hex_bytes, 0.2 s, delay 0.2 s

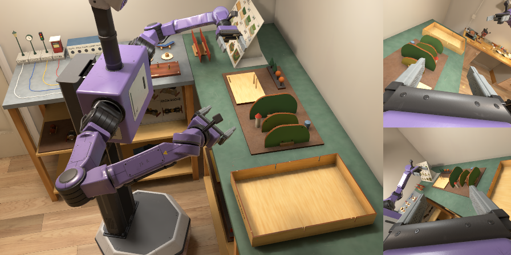R 41 828 950, 49 30 82, 71 40 -57, 94. L 139 920 1548, 26 33 -91, -91 -22 -35, 94. Base. Camera 2053, -4 67 74, 100 6 0

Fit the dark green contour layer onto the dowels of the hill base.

8038038048008008000007FB8087FA8008008000007FF80074D
